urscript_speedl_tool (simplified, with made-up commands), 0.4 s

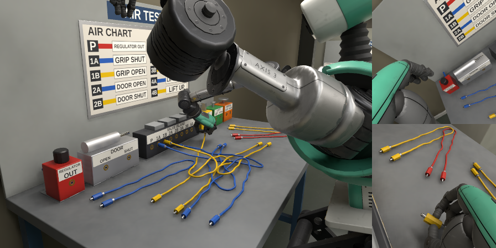R 86 368 1170, -4 91 40, 100 1 8, 2, tips 17 34 106, 18 57 108, 6 45 63, -10 42 57, -22 42 51. L -87 -83 645, 0 100 0, 83 0 -56, 96, tips 15 12 123, 21 -106 124, 4 -106 125, -13 -107 122, -28 -104 102. Base. Camera 404, 0 27 96, 100 0 0

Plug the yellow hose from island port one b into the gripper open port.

right: speedl(in_tool([0.016, 0.030, -0.025, 0.08, 0.00, -0.18]), a=5)
right: rq_move(255)
right: set_thumb([0.000, 0.000, 0.000])
right: set_index([0.000, 0.000, 0.000])
right: set_middle([0.000, 0.000, 0.000])
right: set_ring([0.000, 0.000, 0.000])
right: set_little([0.000, 0.000, 0.000])
left: speedl(in_tool([0.000, 0.000, 0.000, 0.00, 0.00, 0.00]), a=5)
left: rq_move(0)
left: set_thumb([0.000, 0.000, 0.000])
left: set_index([0.000, 0.000, 0.000])
left: set_middle([0.000, 0.000, 0.000])
left: set_ring([0.000, 0.000, 0.000])
left: set_little([0.000, 0.000, 0.000])
set_base([0.000, 0.000, 0.000])
